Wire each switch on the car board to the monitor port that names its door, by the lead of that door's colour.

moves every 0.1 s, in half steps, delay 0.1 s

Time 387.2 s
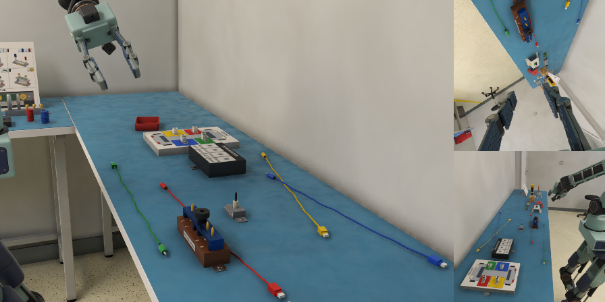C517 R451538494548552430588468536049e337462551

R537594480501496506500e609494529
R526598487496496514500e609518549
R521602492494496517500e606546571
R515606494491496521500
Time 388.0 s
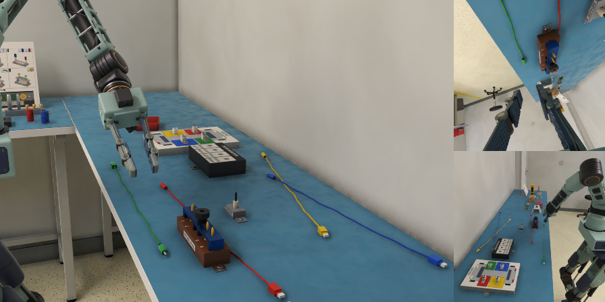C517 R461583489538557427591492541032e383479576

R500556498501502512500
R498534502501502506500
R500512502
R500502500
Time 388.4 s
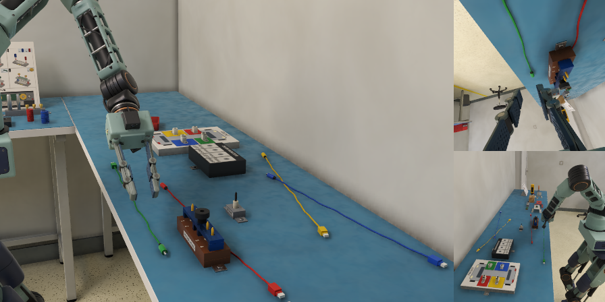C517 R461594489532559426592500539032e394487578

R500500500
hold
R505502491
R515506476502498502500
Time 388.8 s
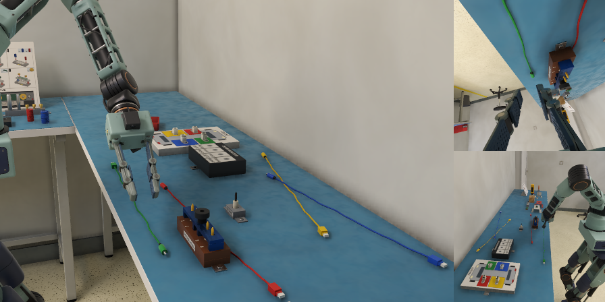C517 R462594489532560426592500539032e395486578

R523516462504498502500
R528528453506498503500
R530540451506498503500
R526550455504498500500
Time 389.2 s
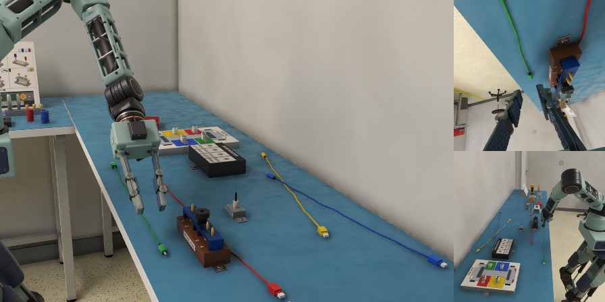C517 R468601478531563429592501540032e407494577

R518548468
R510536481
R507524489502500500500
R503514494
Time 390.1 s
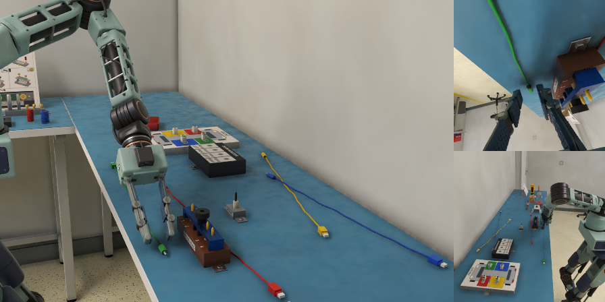C517 R471610473531564430591500541032e414508579

R500496496506498503500
R501494494511498505500
R499496494
R500502498
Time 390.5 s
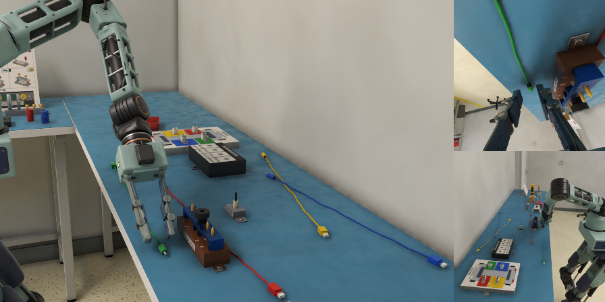C517 R471609472530568433591500541032e416503575

R500504500500500500500
hold
hold
hold
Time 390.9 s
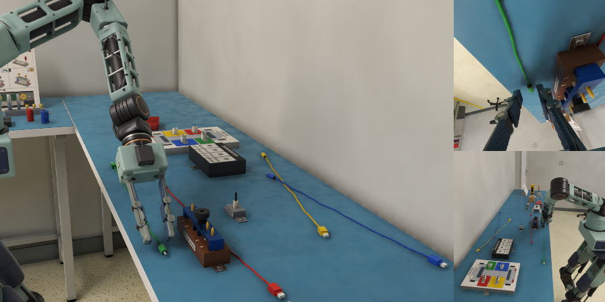C517 R471610472530568434591500541032e417503575

R502498496
R505498493498502498500
R505502495
R502504498498500500500
R500502500
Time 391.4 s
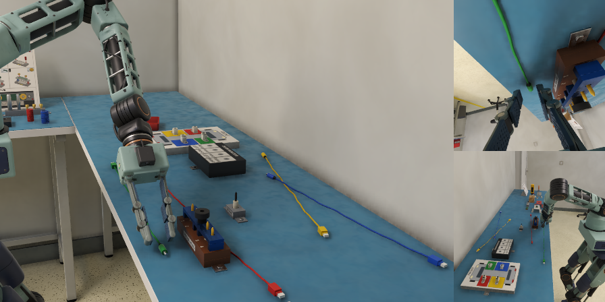C517 R472610471530568433591500541032e417504575

hold
hold
hold
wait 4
R502508496500502500500
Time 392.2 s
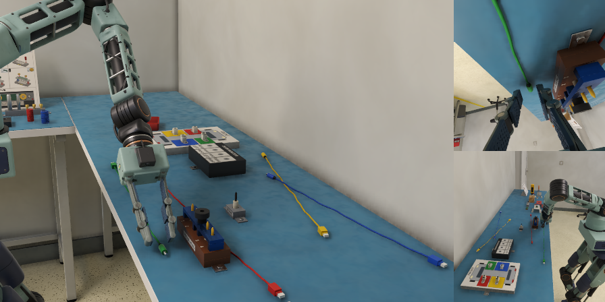C517 R472610471530567432591500541032e417505575

R507514491500504500500
R507514491500504500500
R502508496
R500504500
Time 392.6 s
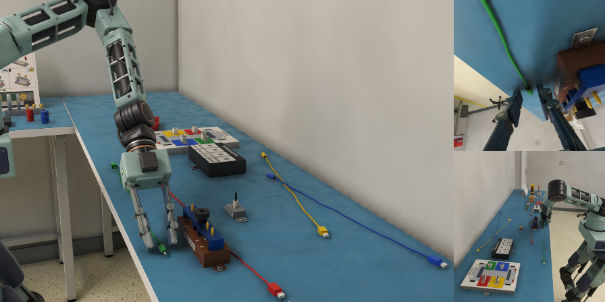C517 R473612469529567432592500539032e420506574

hold
hold
R500502500502500500468
hold
hold
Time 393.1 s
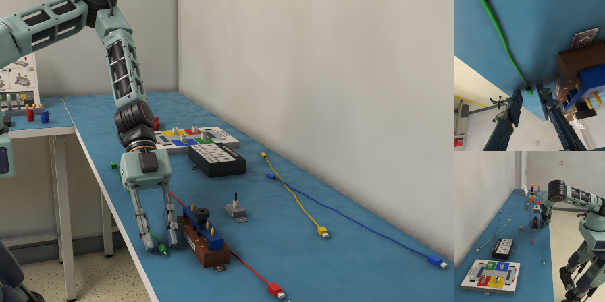C517 R472612469528567432592500539030e420506573

hold
hold
hold
R502494502
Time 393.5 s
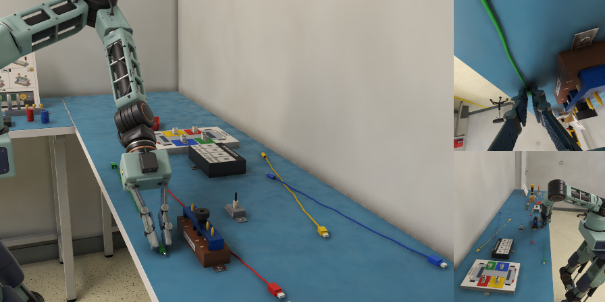C517 R473613469528568432592500539011e420506573

R500480502
R495462507
R492444513
R492448513
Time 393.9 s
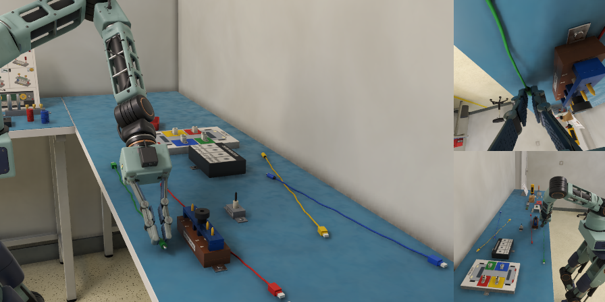C517 R472608470529568432592500539011e419500572

R497476508
R500496502
hold
hold
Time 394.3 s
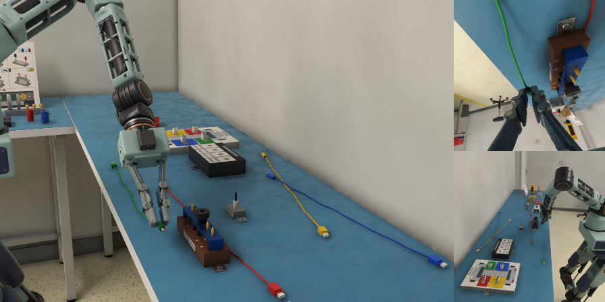C517 R472601472529568432592500539011e415491569

R509476511500492502500
R517450524500482504500
R520428537501468512500
R523416545498452518500
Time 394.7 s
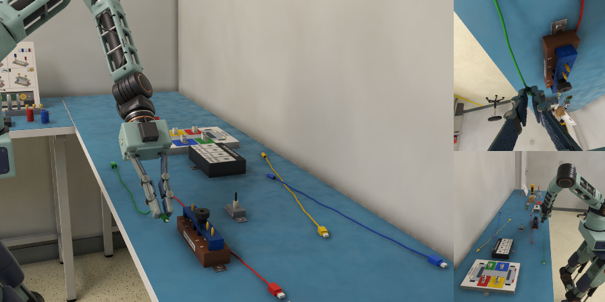C517 R473596475532568434589501545011e411485567

R519418547495444522500
R514426550493440523500
R513436546489440523500
R511444546487438521500
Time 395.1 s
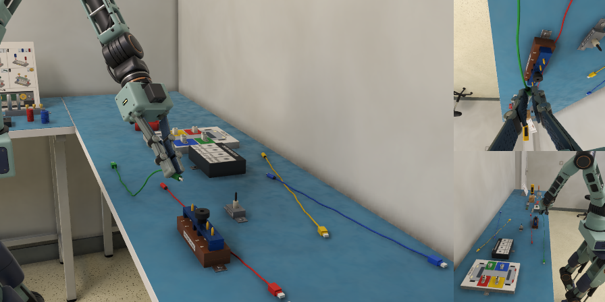C517 R477578485545572448563516576011e395462551

R508450547486436518500
R509454545484438518500
R509460545482438516500
R507464545480436514500
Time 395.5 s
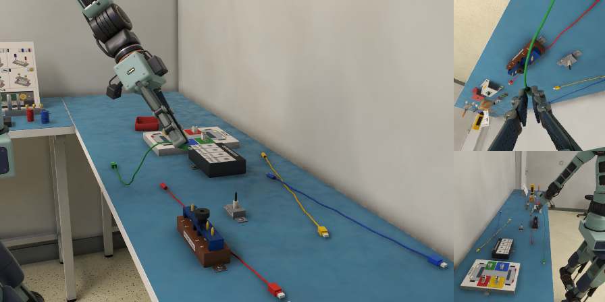C517 R479566495555575463519532593010e382449527

R506466547478436512500
R507470545477438509500
R506474547475436509500
R506478547473436507500
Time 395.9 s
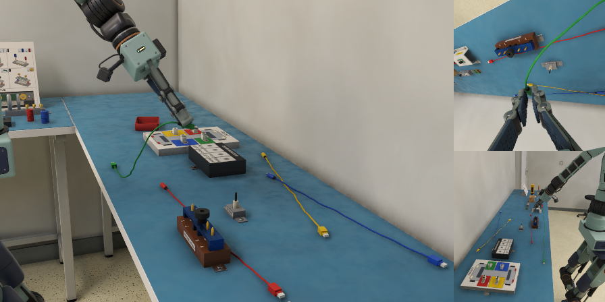C517 R481559506562576479472546584010e374446508

R506480547473436505500
R508480551473436503500
R508482549474438501500
R508486551472438499500
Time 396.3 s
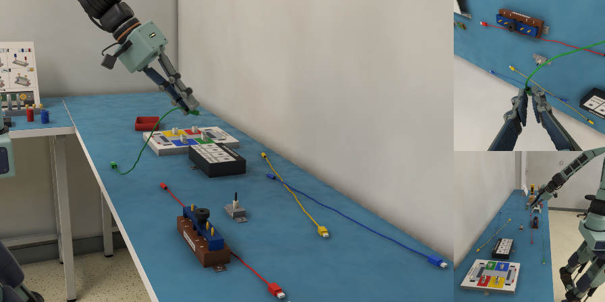C517 R482553518565576496433560544010e372447494

R508488553470438496500e507506473
R508490553470436494500e511506475
R507492555469436492500
R507494557469438490500
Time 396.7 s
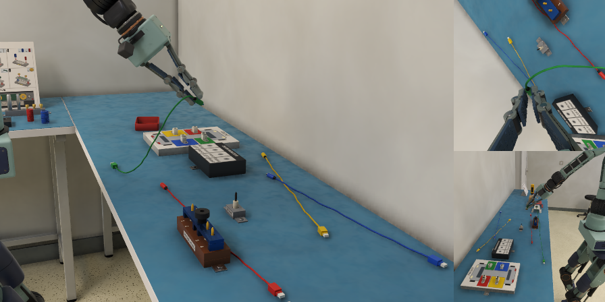C517 R484551528566575509425566501010e374448489

R507496559469440490500
R507500559471440488500e536514466
R505504559471438486500e540516471
R505504561469438486500e548520470
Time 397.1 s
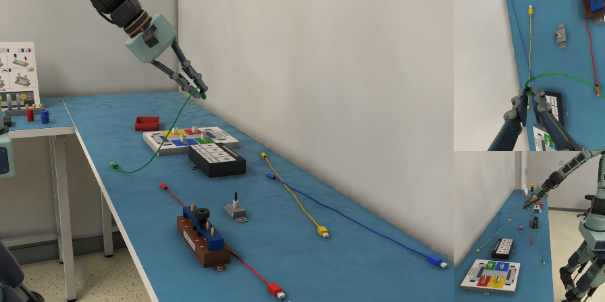C517 R485550541565573522441566453010e381450483

R506508563470440484500e553520476
R506512563472440483500e554520486
R504514565472438483500e558524487
R504518565470440480500e564532484
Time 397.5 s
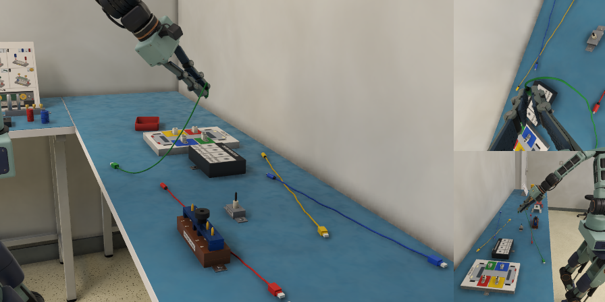C517 R486552557559572536485554417010e395456477

R506522567472440479500e570536488
R504528567472440479500e573538495
R506534567472440479500
R508540567473440477500
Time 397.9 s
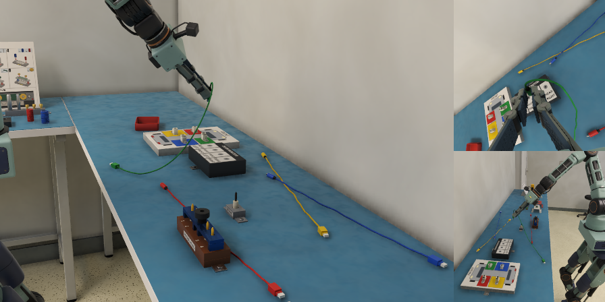C517 R487558571552573545532533411010e412464476

R510550566475440477500
R513558562477444477500
R516562552482458484500e572558525
R517564544487472488500e563556526
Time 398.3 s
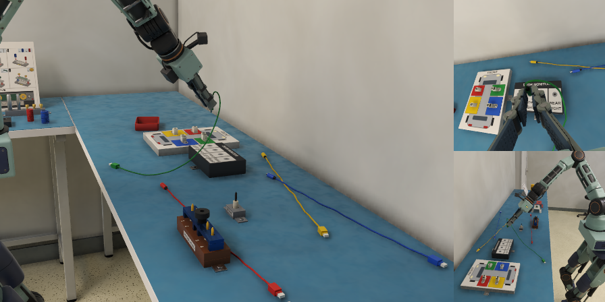C517 R490568584544574552567511427010e425473480

R517554530493484493500
R512536518496492498500
R507518507
hold
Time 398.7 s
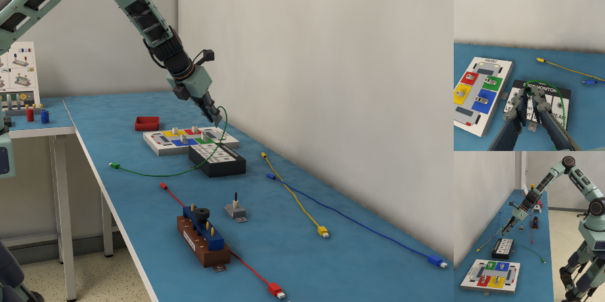C517 R493580592540575553578502438010e436483485

R500498498500500500500
hold
hold
R496514514
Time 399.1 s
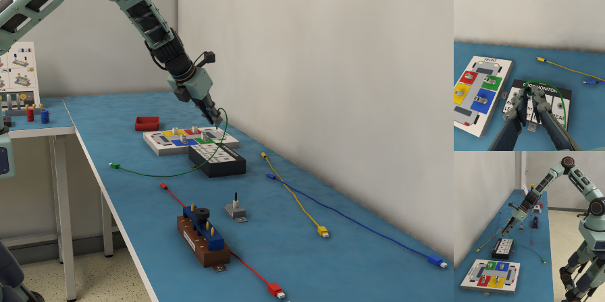C517 R493580592540575553578502438010e436483485

R493530525500500498500
R493552525e535550508
R494564515e541568497
R497554508
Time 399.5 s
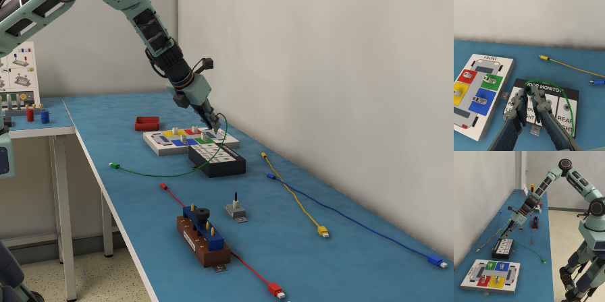C517 R492589596540575553578502438010e443493487

R500532504
hold
hold
R498500498
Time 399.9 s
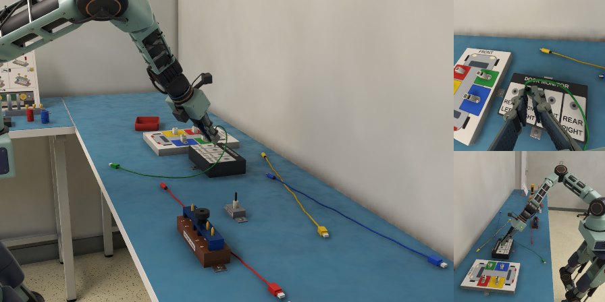C517 R492595597541575553578502438010e445497487

hold
R500500500
hold
R502506500
R502512500
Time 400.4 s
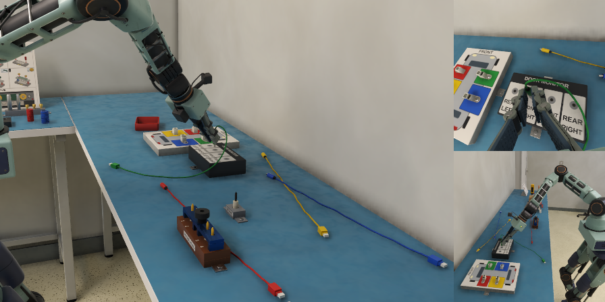C517 R492595597541575553578502438010e445497487

R500512500502500500500
R500512500
R500516498
R498522500
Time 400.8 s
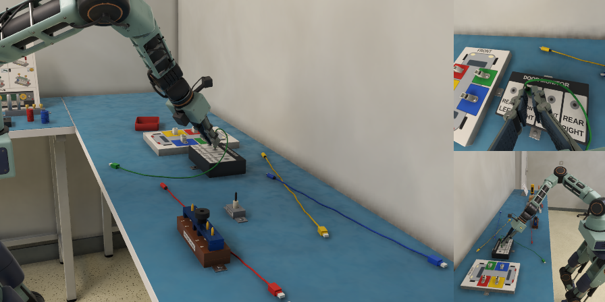C517 R492597597540574553578502438010e446499487

R498524500
R500524500
hold
hold
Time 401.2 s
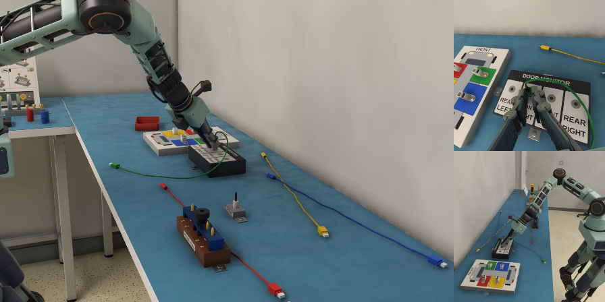C517 R492599597542573554578502438010e447503486

R500508500
R500498500e497490506
R500496500498500502500
hold
